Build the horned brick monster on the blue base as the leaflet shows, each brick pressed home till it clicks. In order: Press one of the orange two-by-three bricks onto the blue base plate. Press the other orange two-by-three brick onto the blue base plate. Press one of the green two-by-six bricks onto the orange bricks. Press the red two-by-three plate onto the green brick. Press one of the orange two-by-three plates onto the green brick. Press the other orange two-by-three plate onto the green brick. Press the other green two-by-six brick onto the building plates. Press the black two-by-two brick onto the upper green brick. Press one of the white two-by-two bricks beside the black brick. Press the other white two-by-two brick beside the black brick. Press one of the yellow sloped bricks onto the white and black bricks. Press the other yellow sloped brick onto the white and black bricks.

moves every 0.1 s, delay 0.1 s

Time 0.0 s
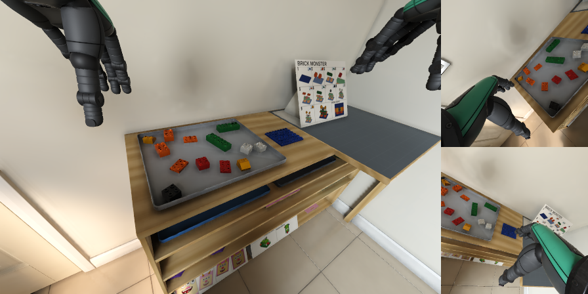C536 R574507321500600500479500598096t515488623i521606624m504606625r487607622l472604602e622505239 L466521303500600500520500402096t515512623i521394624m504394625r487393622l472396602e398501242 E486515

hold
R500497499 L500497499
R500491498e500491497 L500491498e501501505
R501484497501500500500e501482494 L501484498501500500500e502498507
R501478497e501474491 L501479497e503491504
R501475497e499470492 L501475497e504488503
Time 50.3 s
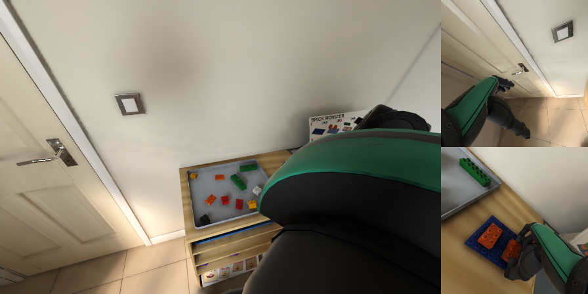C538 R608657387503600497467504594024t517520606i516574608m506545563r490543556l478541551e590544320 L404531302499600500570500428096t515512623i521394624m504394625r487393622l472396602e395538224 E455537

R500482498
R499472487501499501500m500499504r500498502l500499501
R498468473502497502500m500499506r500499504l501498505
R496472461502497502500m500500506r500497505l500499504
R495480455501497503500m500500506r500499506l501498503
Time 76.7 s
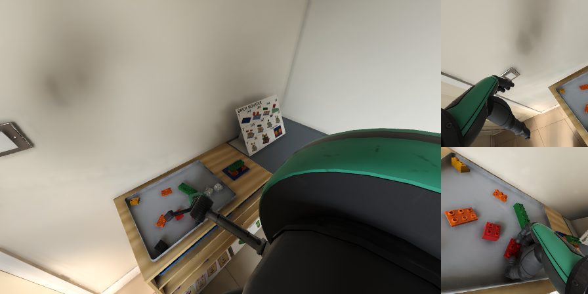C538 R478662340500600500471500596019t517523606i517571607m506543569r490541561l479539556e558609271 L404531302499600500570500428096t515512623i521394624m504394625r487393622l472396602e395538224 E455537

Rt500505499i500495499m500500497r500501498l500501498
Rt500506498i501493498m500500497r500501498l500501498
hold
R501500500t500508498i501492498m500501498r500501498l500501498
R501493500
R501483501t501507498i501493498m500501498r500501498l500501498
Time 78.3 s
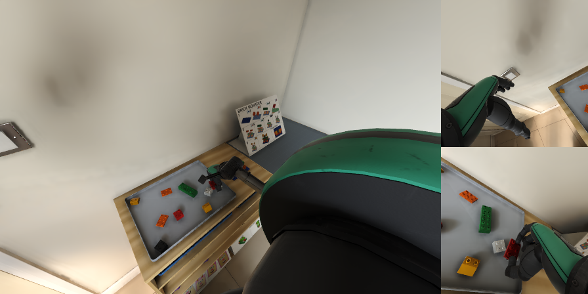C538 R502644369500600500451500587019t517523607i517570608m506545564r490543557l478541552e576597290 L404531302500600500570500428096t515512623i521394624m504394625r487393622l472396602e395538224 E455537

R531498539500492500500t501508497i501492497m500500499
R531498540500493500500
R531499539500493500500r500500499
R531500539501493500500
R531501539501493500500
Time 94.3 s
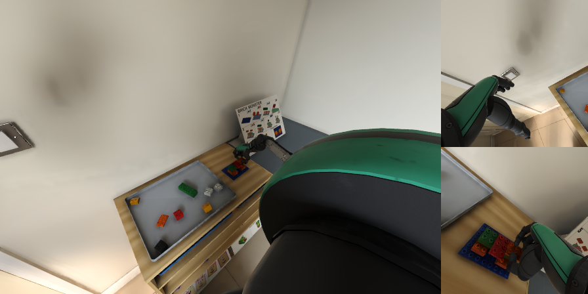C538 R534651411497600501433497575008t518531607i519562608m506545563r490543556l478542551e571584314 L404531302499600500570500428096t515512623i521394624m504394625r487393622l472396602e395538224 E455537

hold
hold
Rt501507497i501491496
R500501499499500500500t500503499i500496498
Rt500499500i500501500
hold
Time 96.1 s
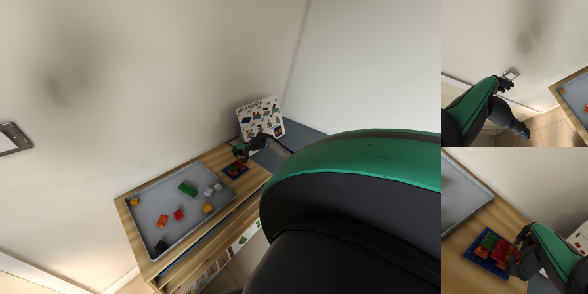C538 R529646406498600501430498572010t517529605i518564607m507543572r490541564l479539557e575584311 L404531302499600500570500428096t515512623i521394624m504394625r487393622l472396602e395538224 E455537

R460497463499491499500r500500502l500500502
R460499463499492500500
R461500464499492501500
R461500464499491500500
R461500464500491500500
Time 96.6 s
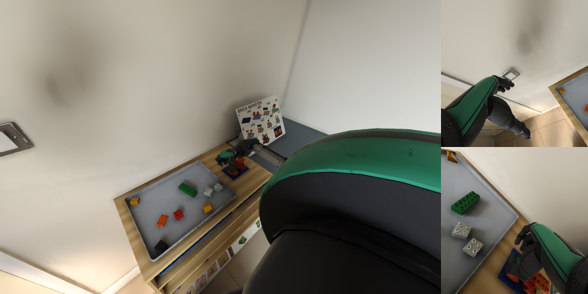C538 R507645387498600500420499559012t517528607i518566608m507544574r490540566l479539560e576587307 L404531302499600500570500428096t515512623i521394624m504394625r487393622l472396602e395538224 E455537

R460499464500491500500
R460500464499491500500
R461499464500492500500
R461499464500492500500
R461499464500491500500
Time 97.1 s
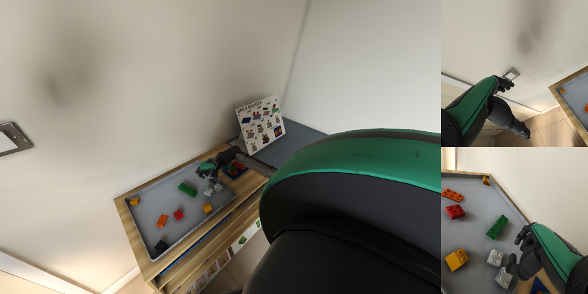C538 R485645368499600500411499546012t517528607i518566608m507544574r490540566l479539560e571592305 L404531302499600500570500428096t515512623i521394624m504394625r487393622l472396602e395538224 E455537

R460499465500491500500
R461499464499491500500
R461499464499491500500
R461500465500492500500
R460500465500492500500
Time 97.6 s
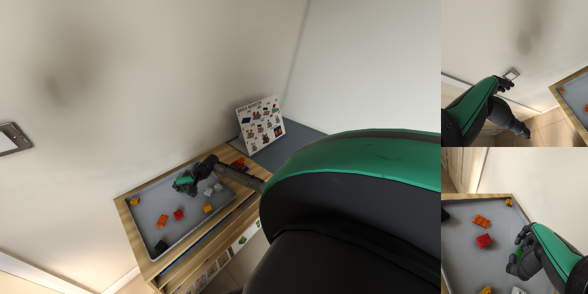C538 R464645349500600499405500530012t517528607i518566608m507544574r490540566l479539560e560597305 L404531302499600500570500428096t515512623i521394624m504394625r487393622l472396602e395538224 E455537

R462505465500491500500
R464512467500491500500
R475517477500494500500
R489519490500496501500
R498515498
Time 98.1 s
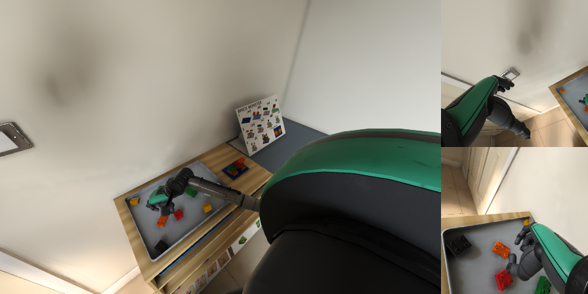C538 R446651333501600499401501517012t517528607i518566608m507544574r490540566l479539560e548601303 L404531302499600500570500428096t515512623i521394624m504394625r487393622l472396602e395538224 E455537

R501508501
R501503501
R500501500
hold
hold
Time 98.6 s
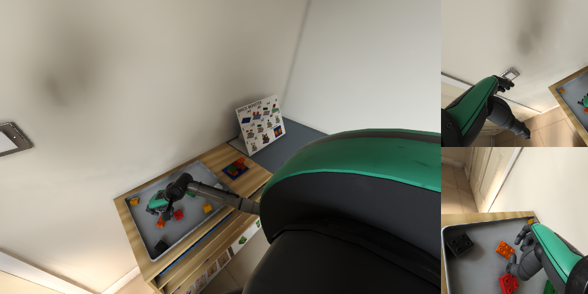C538 R446654333500600499401500516012t517528607i518566608m507544574r490540566l479539560e548602302 L404531302499600500570500428096t515512623i521394624m504394625r487393622l472396602e395538224 E455537

hold
R500506501501500500500
R500512502
R500514501
R500513501
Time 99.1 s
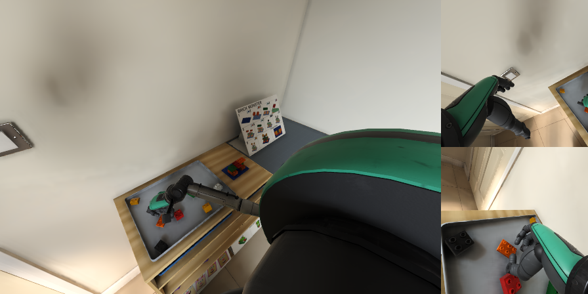C538 R446658334500600500401500516012t517528607i518566608m507544574r490540566l479539560e547602302 L404531302499600500570500428096t515512623i521394624m504394625r487393622l472396602e395538224 E455537

R500510500
R500506500
R500503500
hold
hold
Rt500505500i500495500
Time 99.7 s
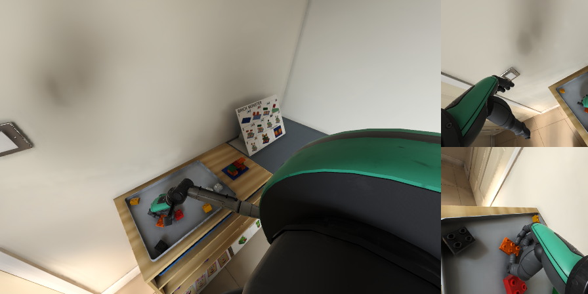C538 R446662334500600500401500516012t517528607i518566607m507544574r490540566l479539560e547602301 L404531302499600500570500428096t515512623i521394624m504394625r487393622l472396602e395538224 E455537

hold
hold
Rt500499499i500499499
Rt501502498i501496498m500500499r500500498l500500498
Rt501505497i501494497m500500497r500500497
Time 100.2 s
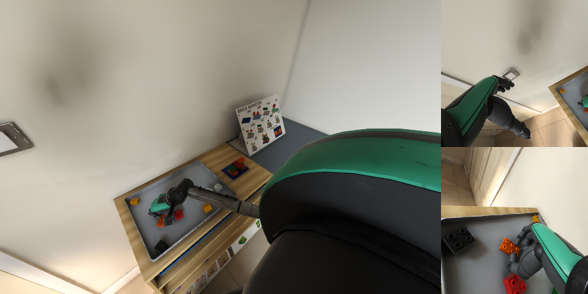C538 R446662334500600500401500516008t518530606i518562607m507544574r490540566l479539559e547602301 L404531302499600500570500428096t515512623i521394624m504394625r487393622l472396602e395538224 E455537

Rt500503499i500497499r500500497l501500497
Rm500500497r500500497
Rm500500497r500500497l501501498
Rm500500497r500500497l500500498
Rt500504498i501496498m500500497r500500497l500500498
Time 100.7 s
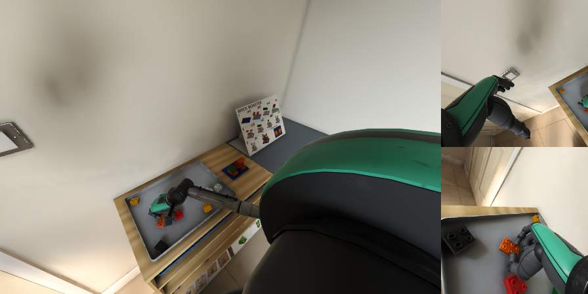C538 R446662334500600500401500516007t518531606i518563607m507544569r490540561l479540556e547602301 L404531302499600500570500428096t515512623i521394624m504394625r487393622l472396602e395538224 E455537

Rt500505498i501495498m500500497l500500498
Rt500506497i501494497m500500497r500501497l500501498
R500496500i501493497m500500497l500501498
R500488499t500508497i501492497l500501498
R504476503500502500500m500501498r499501498
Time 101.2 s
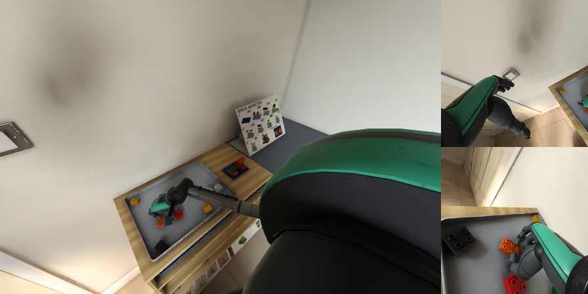C538 R446659334500600500401500516007t518531606i518562607m507544564r490541557l479541552e547602302 L404531302499600500570500428096t515512623i521394624m504394625r487393622l472396602e395538224 E455537

R511464510500505500500l500501499e512497502
R521465519500508500500
R531477527500509500500
R538488533500509500500
R540493535500509500500
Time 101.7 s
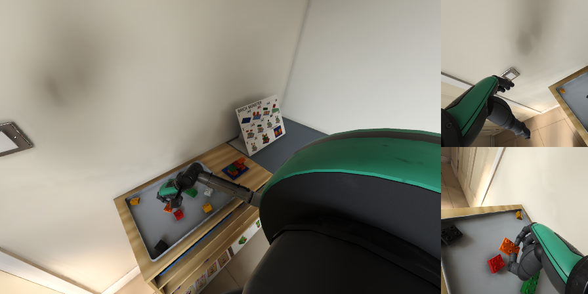C538 R459646345500600500404500529008t517531607i518562608m507545563r490542556l478542551e558599304 L404531302500600500570500428096t515512623i521394624m504394625r487393622l472396602e395538224 E455537

R540496536500509500500
R540497536500509499500
R540498536500509499500
R540499536500509500500
R540499535500510500500
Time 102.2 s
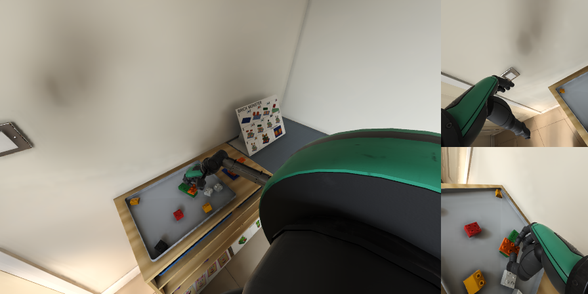C538 R481644364500600500411500545008t517531607i518562608m507545563r490542556l478542551e571592305 L404531302500600500570500428096t515512623i521394624m504394625r487393622l472396602e395538224 E455537

R540499535500510499500
R540499536500509499500
R540499536500509500500
R540499536501509500500
R539499535501509500500e504495502
